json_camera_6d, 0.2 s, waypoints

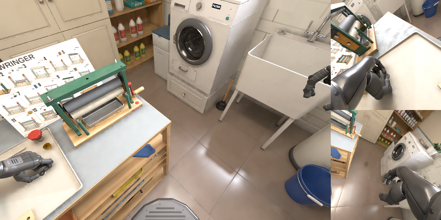R 397 -29 382, 0 64 77, -34 -72 60, 33, tips 15 23 125, 24 70 126, 6 71 126, -10 40 66, -21 39 60. L -472 243 576, 0 64 77, -65 58 -48, 7, tips 18 -31 107, 18 -61 108, 6 -44 66, -10 -41 59, -22 -41 53. Base. Head 0 50. Camera 1439, 0 -64 -77
{"right": {"position": [0.397, -0.029, 0.382], "rotation": [-0.939, 0.265, -0.220, -0.344, -0.724, 0.598], "gripper": 0.033, "thumb": [0.015, 0.023, 0.125], "index": [0.024, 0.070, 0.126], "middle": [0.006, 0.071, 0.126], "ring": [-0.010, 0.040, 0.066], "little": [-0.021, 0.039, 0.060]}, "left": {"position": [-0.472, 0.243, 0.576], "rotation": [0.757, 0.504, -0.416, -0.653, 0.585, -0.481], "gripper": 0.007, "thumb": [0.018, -0.031, 0.107], "index": [0.018, -0.061, 0.108], "middle": [0.006, -0.044, 0.066], "ring": [-0.010, -0.041, 0.059], "little": [-0.022, -0.041, 0.053]}, "base": [0.000, 0.000, 0.000], "head": [-0.001, 0.873]}

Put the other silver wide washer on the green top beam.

{"right": {"position": [0.397, -0.029, 0.382], "rotation": [-0.939, 0.265, -0.219, -0.344, -0.724, 0.598], "gripper": 0.033, "thumb": [0.015, 0.023, 0.125], "index": [0.024, 0.070, 0.126], "middle": [0.006, 0.071, 0.126], "ring": [-0.010, 0.040, 0.066], "little": [-0.021, 0.039, 0.059]}, "left": {"position": [-0.473, 0.239, 0.571], "rotation": [0.757, 0.504, -0.416, -0.653, 0.585, -0.481], "gripper": 0.000, "thumb": [0.018, -0.034, 0.105], "index": [0.019, -0.057, 0.106], "middle": [0.006, -0.044, 0.065], "ring": [-0.010, -0.041, 0.058], "little": [-0.021, -0.041, 0.053]}, "base": [0.000, 0.000, 0.000], "head": [0.000, 0.873]}
